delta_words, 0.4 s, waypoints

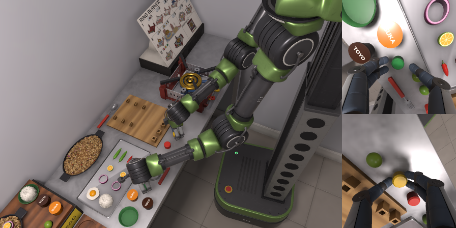R -81 1140 731, 2 100 -5, 46 -5 -89, 24, tips 0 -21 145, 12 20 146, -12 21 146. L -222 1120 477, 1 100 -5, -46 5 89, 43, tips 0 31 145, 12 -30 147, -12 -30 147. Base. Camera 2011, -7 80 59, 100 9 0

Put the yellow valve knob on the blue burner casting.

R right 19 up 63 away 11 close 15t500507498i500493498m500494498 L right 0 close 1t500501500i500501500m500500500 B500500500
